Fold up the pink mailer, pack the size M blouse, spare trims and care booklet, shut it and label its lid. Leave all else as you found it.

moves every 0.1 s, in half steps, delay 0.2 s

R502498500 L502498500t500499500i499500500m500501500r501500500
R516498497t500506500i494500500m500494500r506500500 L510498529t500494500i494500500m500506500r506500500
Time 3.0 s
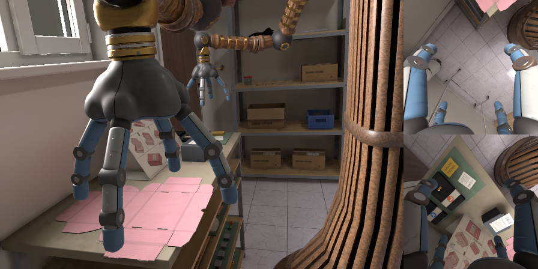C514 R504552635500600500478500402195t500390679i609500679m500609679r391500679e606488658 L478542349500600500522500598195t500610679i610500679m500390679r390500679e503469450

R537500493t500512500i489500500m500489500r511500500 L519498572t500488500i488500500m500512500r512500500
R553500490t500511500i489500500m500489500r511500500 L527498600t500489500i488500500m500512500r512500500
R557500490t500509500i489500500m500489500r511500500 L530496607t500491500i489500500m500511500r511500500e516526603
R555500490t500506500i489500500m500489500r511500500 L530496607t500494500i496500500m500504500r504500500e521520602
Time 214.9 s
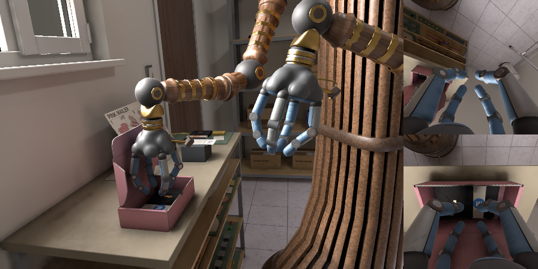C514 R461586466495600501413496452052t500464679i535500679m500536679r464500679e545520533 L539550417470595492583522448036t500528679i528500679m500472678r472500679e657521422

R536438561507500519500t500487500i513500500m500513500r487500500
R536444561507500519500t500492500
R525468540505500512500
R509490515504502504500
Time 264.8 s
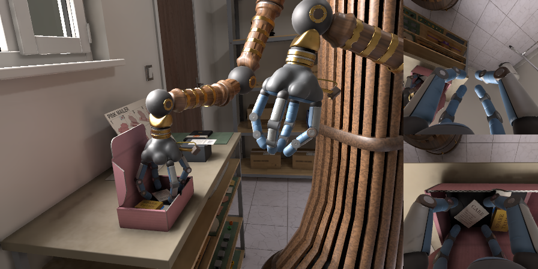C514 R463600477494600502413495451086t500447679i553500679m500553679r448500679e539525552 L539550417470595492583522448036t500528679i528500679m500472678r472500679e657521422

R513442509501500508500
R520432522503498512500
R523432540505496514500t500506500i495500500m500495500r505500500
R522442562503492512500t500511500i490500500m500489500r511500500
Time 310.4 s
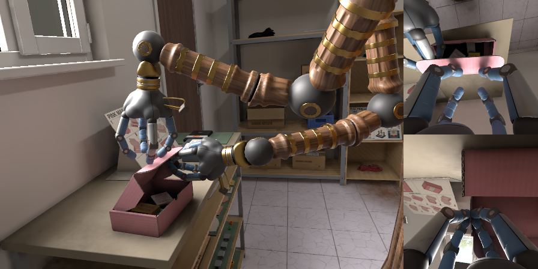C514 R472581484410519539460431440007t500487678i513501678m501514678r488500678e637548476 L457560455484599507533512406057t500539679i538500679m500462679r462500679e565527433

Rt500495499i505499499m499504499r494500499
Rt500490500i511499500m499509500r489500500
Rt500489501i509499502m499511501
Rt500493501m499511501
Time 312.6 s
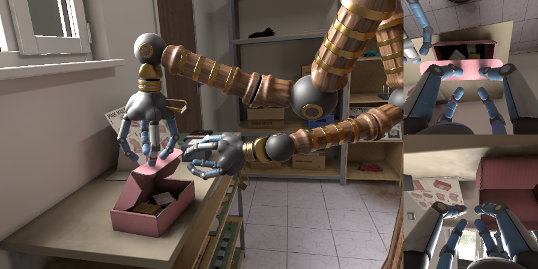C514 R487578490410521539458430442041t500469679i530500678m500530678r470500678e652544474 L459562454486599507533511406057t500539679i538500679m500462679r462500679e566528432

R481484563491500485500m500514500e477508536 L502502496t500501500
R472486554491498481500
R456490547492498477500
R443490540492496475500 Lt500500501
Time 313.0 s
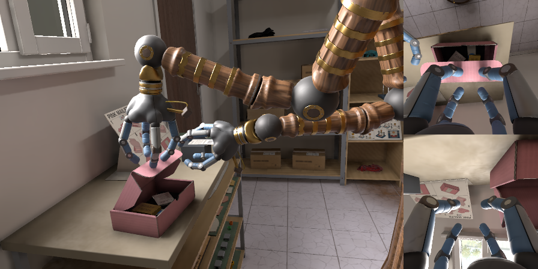C514 R483575505413533537451432446077t500452679i548500678m500548679r452500678e648546480 L459563454486599507533511406058t500539679i538500679m500462679r462500679e566528431

R429492537490496471500
R417494536490494467500 Lt500499500i501500499
R416494530491492465500 L500500498500500500500i501500500
R422492524492490467500
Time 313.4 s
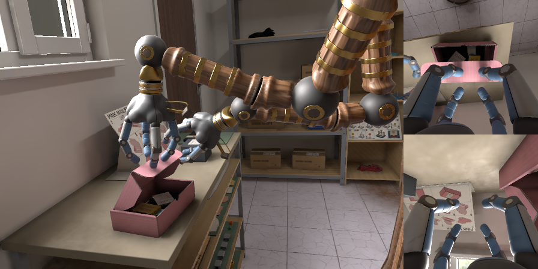C514 R468575514421553531439440448078t500451679i549500678m500549679r451500679e627550484 L459563454486599507533511406057t500538679i538500679m500462679r462500679e566528431

R437492513498484472500
R452492500502476474500
R463494489504472478500
R469494482503472480500
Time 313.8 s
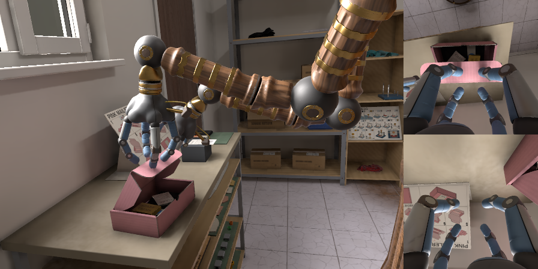C514 R454574517431570520434452442078t500451679i549500678m500549679r451500679e602549484 L459563454486599506534511406057t500538679i539500679m500462679r462500679e566528431

R471496480505470480500
R469496480505468480500 Lt500501500
R469496480505470480500
R469494480505470482500
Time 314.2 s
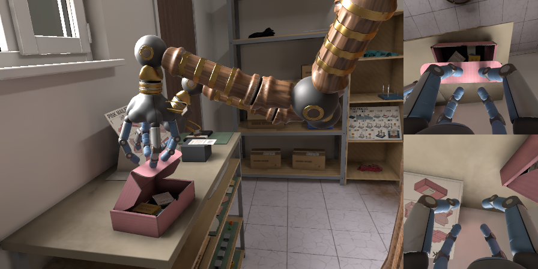C514 R447574513439579508443464426078t500451679i549500678m500549679r451500679e587546484 L459563454486599506533511406057t500538679i539500679m500462679r462500679e566528431

R470494478505470482500 L502500496i499500500
R469496480505470480500
R470498478505468482500
R470498476503468484500
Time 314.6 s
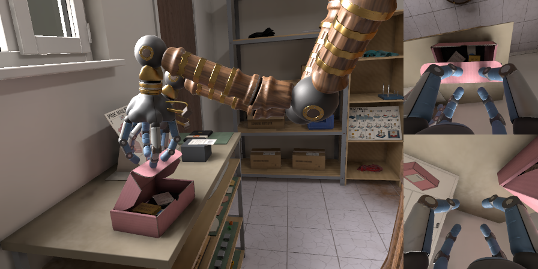C514 R440574509451587498458474413078t500451679i549500678m500549679r451500679e573541486 L459563454486599507533511406057t500538679i538500679m500462679r462500679e566528431

R474504470503468488500
R477510464503466492500
R479518458500466494500
R479520454498466496500
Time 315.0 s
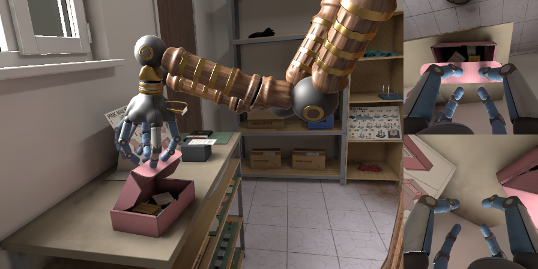C514 R434576503461591489479480404078t500451679i549500678m500549679r451500679e561535487 L459563454486599507533511406057t500538679i538500679m500462679r462500679e566528431

R481522455498464498500
R479522454498464500500
R479522454498464500500
R481522456498464498500 Li500500499
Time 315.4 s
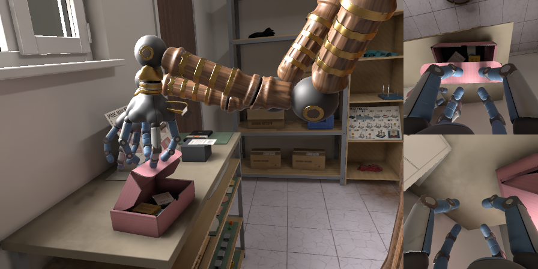C514 R429581493467592478505479402078t500451679i549500678m500549679r451500679e554531488 L459563454486599507533511406057t500538679i538500679m500462679r462500679e566528431

R479522454498464498500
R479522454498464498500
R481522455498466500500 Li500500501
R483522457498468500500
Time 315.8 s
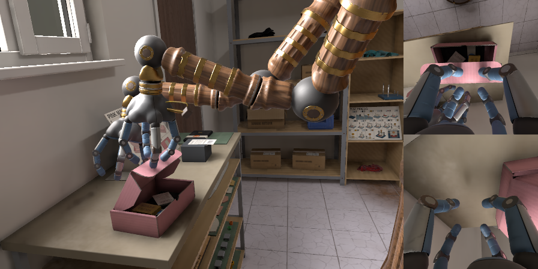C514 R424587483477592469531477408078t500451679i549500678m500549679r451500679e545524489 L459563454486599506534511406057t500538679i538500678m500462679r462500679e566528431

R488524467500476500500
R496524476500484500500
R503528484500492500500
R507530492
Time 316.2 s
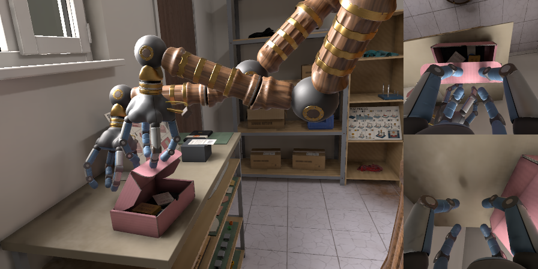C514 R422593475484592464548476416078t500451679i549500678m500549679r451500679e537516489 L459563454486599507533511406057t500538679i538500679m500462679r462500679e566528431

R510530495500500500500
R510530495 Lt500500501
R506518496 Li501500500
hold
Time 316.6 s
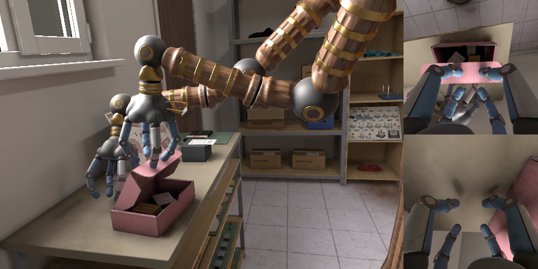C514 R423600474485592464549476417078t500451679i549500678m500549679r451500679e536516489 L459563454486599507533511406057t500538679i538500679m500462679r462500679e566528431

hold
R511496493500496502500 L508512499500496500500
R519496485500492502500 L514524497500492500500
R517498487 L518528495t500501500
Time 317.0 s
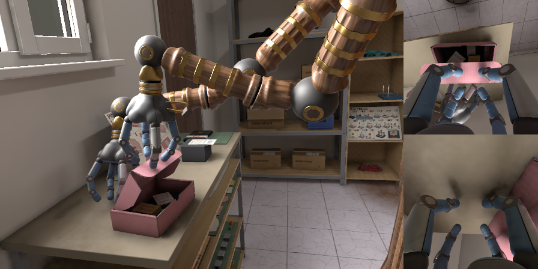C514 R424600473484592464550476417078t500451679i549500678m500549679r451500679e537517489 L460564454486599506535510407056t500538679i539500679m500462679r462500679e567529431

R509498493500498500500 L519528493502498502500
R504498496 L519530491503500510500t500500499
L519528491507500519500e546536449
R504498498 L517528493510500523500
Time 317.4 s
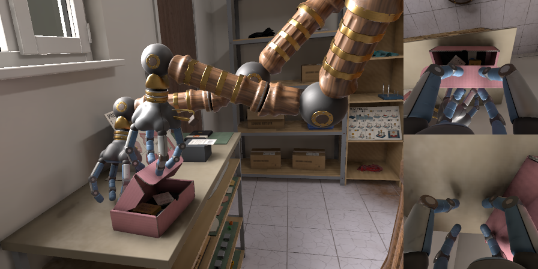C514 R426601472485592463553476418078t500451679i549500678m500549679r451500679e539519488 L463570453483598507537513408057t500539679i538501679m500462679r461500679e572533425

L510530495510500525500i500498500
R504498498 L506530496509500521500
R504498498 L502528496507500517500
L500528498505500512500i500498501
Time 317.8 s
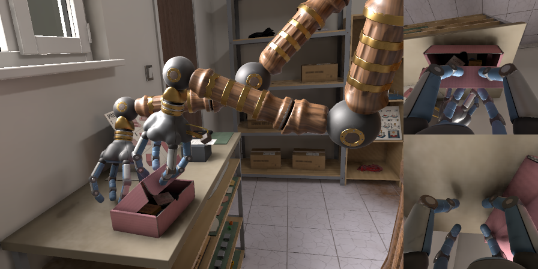C514 R426600472485592463553476419078t500451679i549500678m500549679r451500679e540519488 L465576452467594514534525409057t500538679i538501678m500461679r461500679e582542408

L500526498505500510500
L504524498505500510500
L504518498503500510500i498497500e491516433
L502510498e489510457
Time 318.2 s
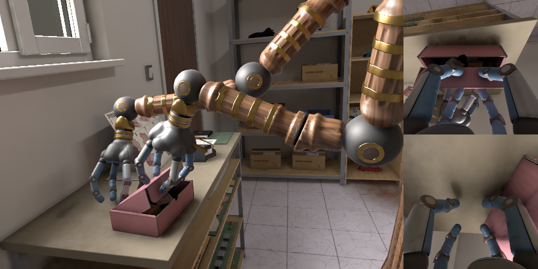C514 R426600472485592463553476418078t500451679i549500678m499549679r451500679e540519488 L465581452460590517531531410057t500538679i540501679m500461679r461500679e583547394

Le495502490
Rm501501501 L500504500
Li497497499m501501499
Lr501500500
